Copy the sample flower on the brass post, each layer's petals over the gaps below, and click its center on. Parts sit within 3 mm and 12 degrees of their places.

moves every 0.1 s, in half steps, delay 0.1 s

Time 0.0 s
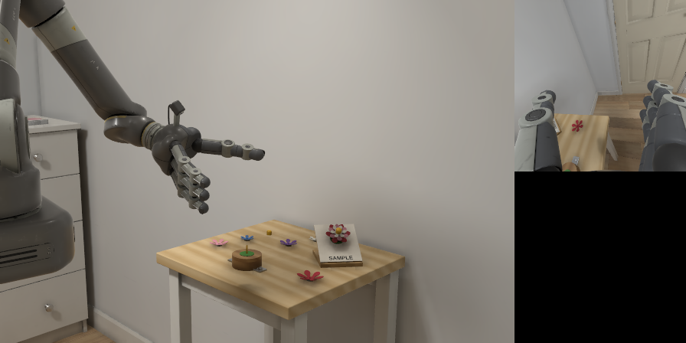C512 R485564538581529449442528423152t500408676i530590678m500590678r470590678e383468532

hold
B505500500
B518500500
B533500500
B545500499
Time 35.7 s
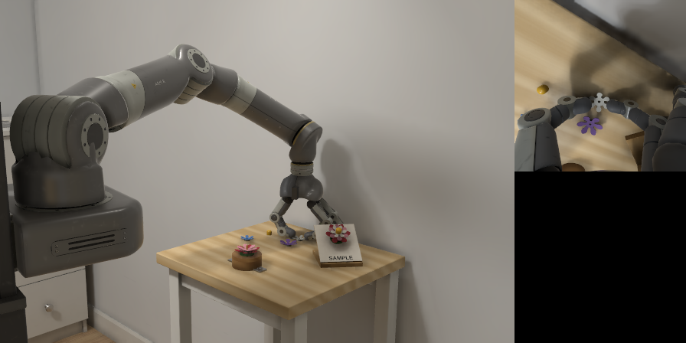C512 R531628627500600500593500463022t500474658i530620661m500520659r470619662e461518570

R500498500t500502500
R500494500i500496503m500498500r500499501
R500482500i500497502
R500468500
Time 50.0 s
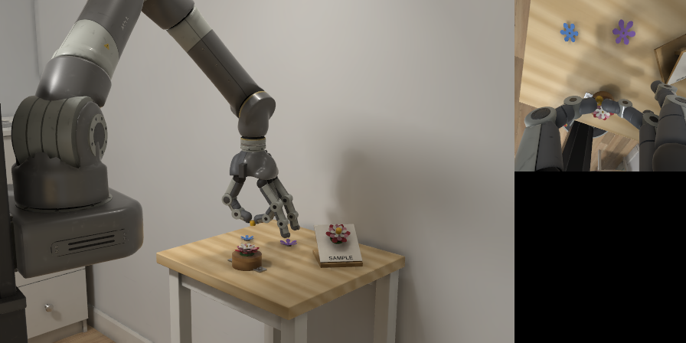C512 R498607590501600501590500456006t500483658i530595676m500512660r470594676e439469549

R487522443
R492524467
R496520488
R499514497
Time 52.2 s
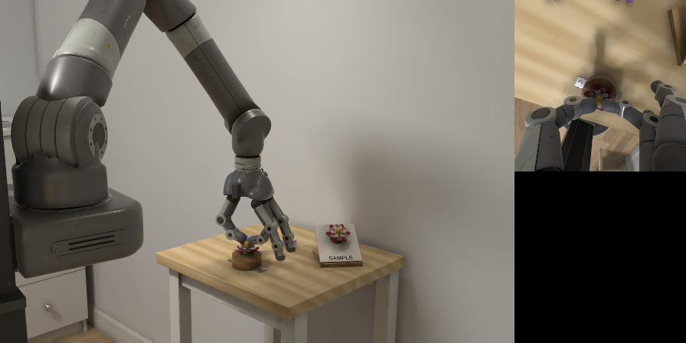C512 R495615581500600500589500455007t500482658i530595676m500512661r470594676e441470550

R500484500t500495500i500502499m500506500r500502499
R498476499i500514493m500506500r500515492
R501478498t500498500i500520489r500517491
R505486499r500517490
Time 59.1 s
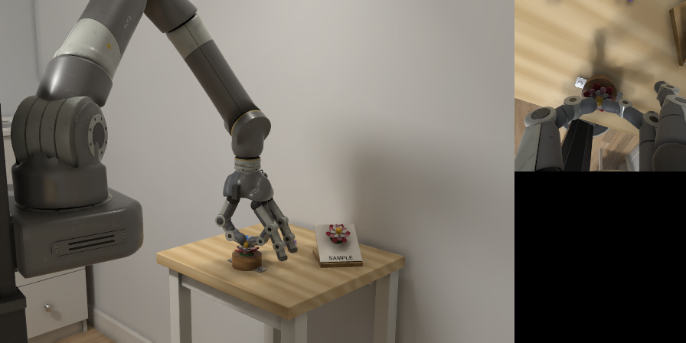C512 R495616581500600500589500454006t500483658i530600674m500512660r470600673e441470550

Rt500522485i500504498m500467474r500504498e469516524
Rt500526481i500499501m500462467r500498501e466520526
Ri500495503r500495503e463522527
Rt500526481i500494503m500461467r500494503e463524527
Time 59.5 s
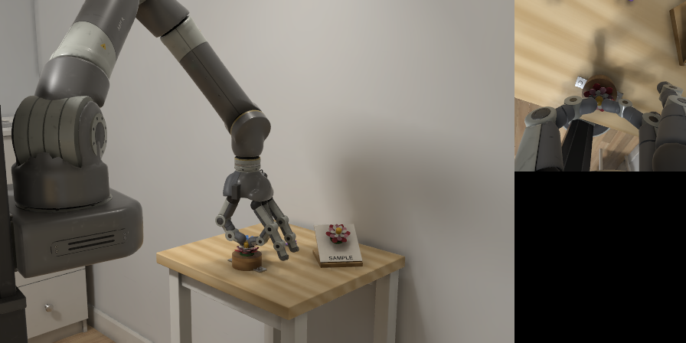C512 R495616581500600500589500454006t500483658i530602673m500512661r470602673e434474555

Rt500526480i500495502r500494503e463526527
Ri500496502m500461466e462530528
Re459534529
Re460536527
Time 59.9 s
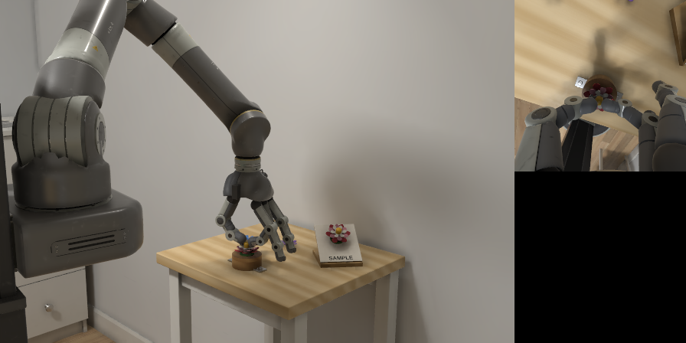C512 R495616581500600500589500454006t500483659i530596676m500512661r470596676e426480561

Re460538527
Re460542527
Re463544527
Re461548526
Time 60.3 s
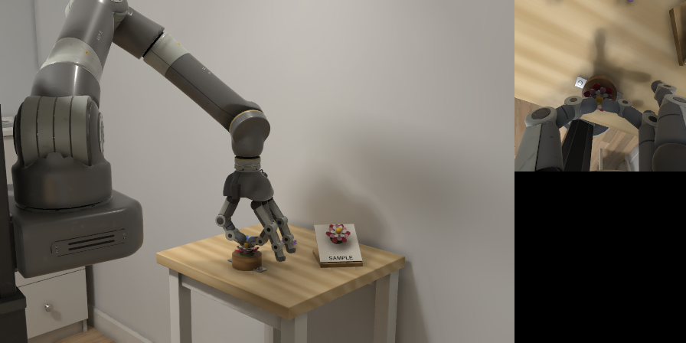C512 R495616581500600500589500454006t500483659i530596676m500512661r470596676e417488566

Re464550525
Re465552523
Re466556522
Re467560520
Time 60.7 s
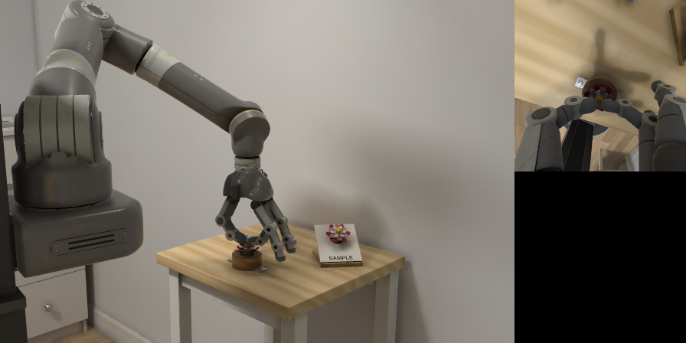C512 R495616581500600500589500454006t500483659i530596676m500512661r470596676e409499571

Re468560518
Re474562517
Re475564515
Re474562512
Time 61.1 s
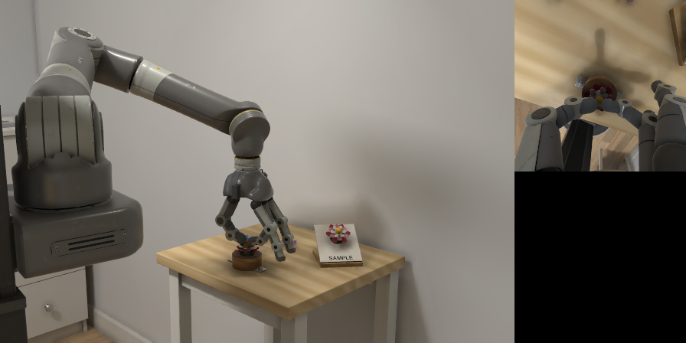C512 R495616581500600500589500454006t500483659i530596676m500512661r470596676e403512575

Re479566511
Re480568509
R500504500e484566507
Re488564504
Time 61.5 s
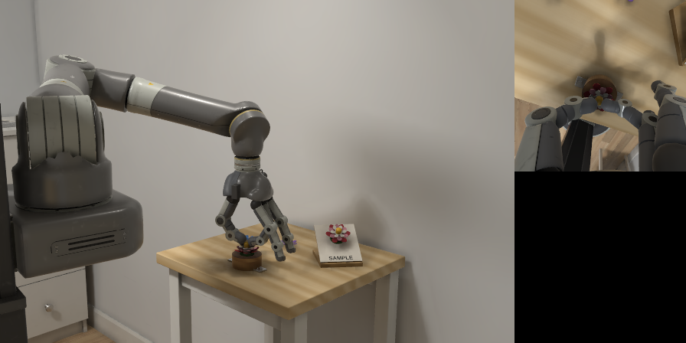C512 R495616581500600500589500454006t500483659i530596676m500512661r470596676e399526577

Re489564503
Re492568502
hold
Rt500523483i500499500m500465472r500499500
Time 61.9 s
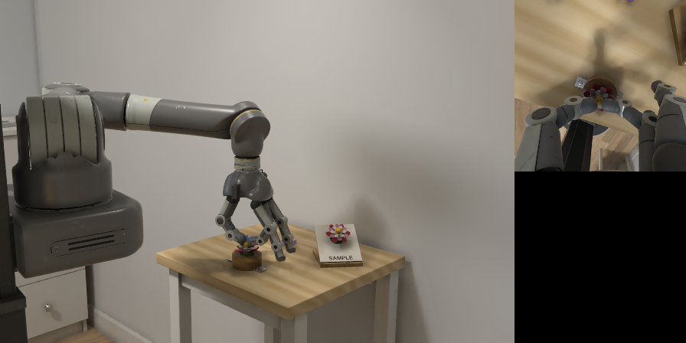C512 R495615581500600500589500454006t500483659i530596676m500512661r470596676e397538577

Rt500510494m500483490
R500502500t500499500i500501500m500500501r500501500
Rt500498500i500501500m500502500r500501500
Rt500496500m500503500
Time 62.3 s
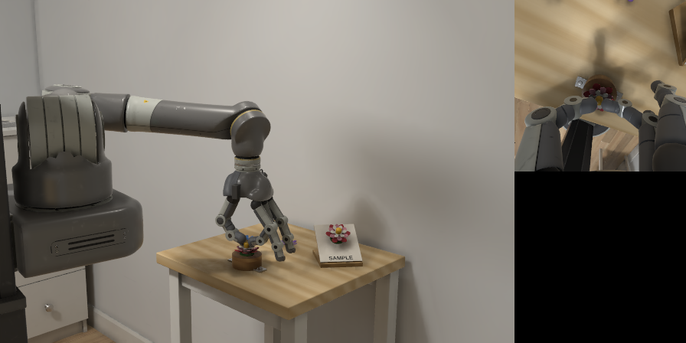C512 R495615581500600500589500454006t500482659i530596676m500512661r470596676e397537577

R500496500t500495500m500505500
R500488500t500491500i500512494m500512500r500512494
R499476497t500484500i500517490m500518499r500517490
R499468497504500498500t500482505i500516490m500523507r500516490
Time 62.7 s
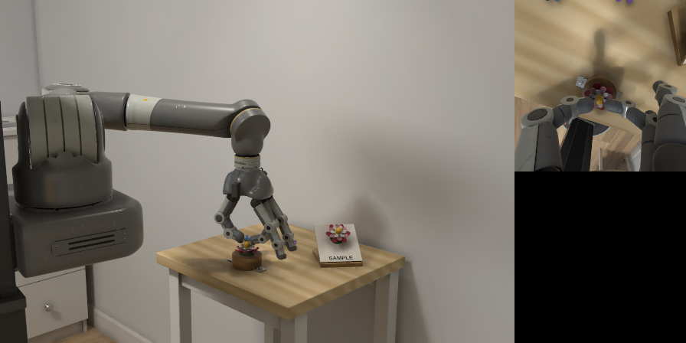C512 R495613581500600500589500454025t500474659i530605672m500523661r470605672e397536577

R498462499513500494500t500480514i500513491m500520515r500514490
R498458499521500489500t500484515i500513490m500515514r500513490
R499460497527500486500i500511491m500508509r500511492
R498464496530500485500
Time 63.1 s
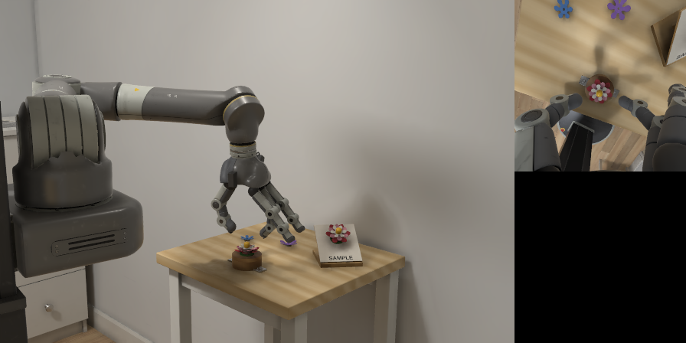C512 R495604581508599515589500454068t500454673i530621660m500545676r470622659e391531575

R498466496533500485500e467556492
R498468496533500485500r500501499
R498470499531498484500
R498466496530500485500
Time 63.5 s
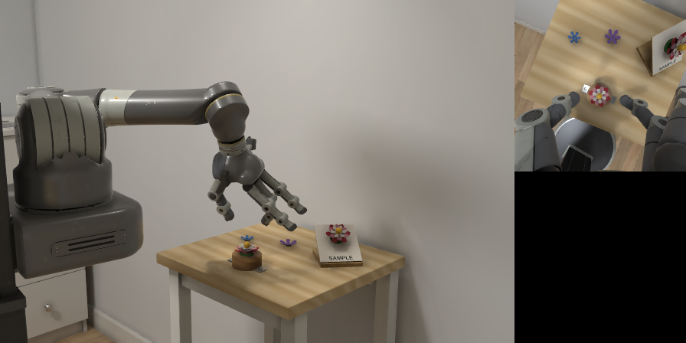C512 R495597581520590538589500455071t500452675i530624657m500546677r470623659e384537573

R499468495523500488500
R499470497517500491500
R500476500512500496500
R500482500507500497500
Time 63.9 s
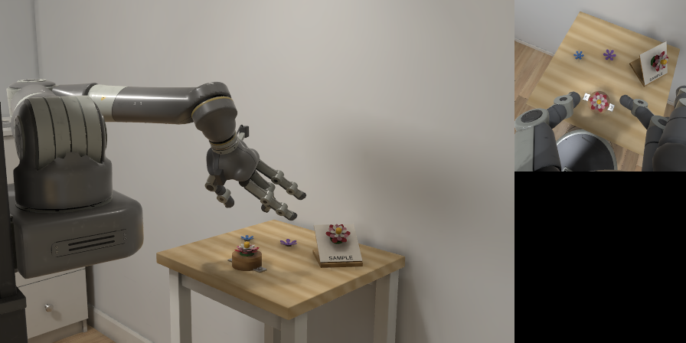C512 R495590581526582550589500455070t500453675i530624657m500546677r470623659e382533571

R500490500
hold
hold
hold
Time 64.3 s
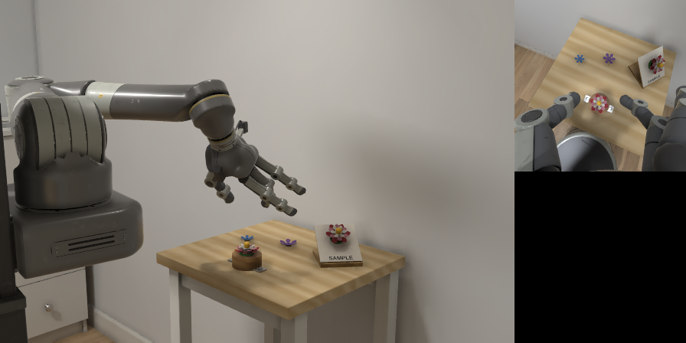C512 R495588581526582551589500455070t500453675i530624657m500546677r470623659e381533571

hold
hold
hold
hold
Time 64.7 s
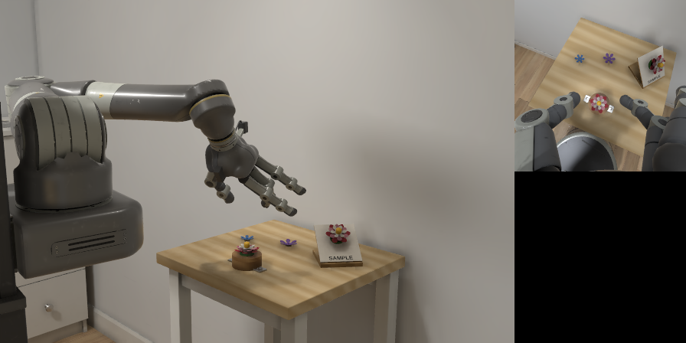C512 R495589581526582551589500455070t500453675i530624657m500546677r470623659e381533571

hold
hold
hold
hold
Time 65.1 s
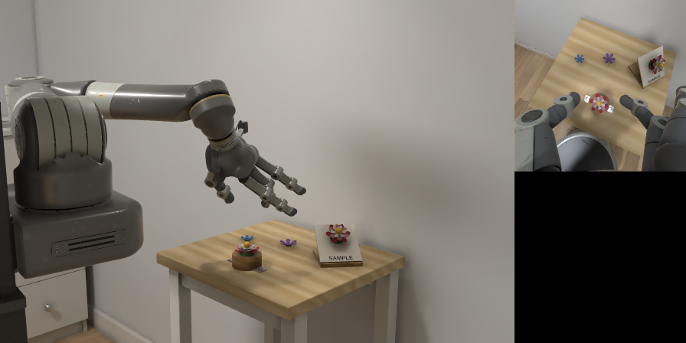C512 R495589581526582551589500455070t500453675i530624657m500546677r470623659e381533571

done
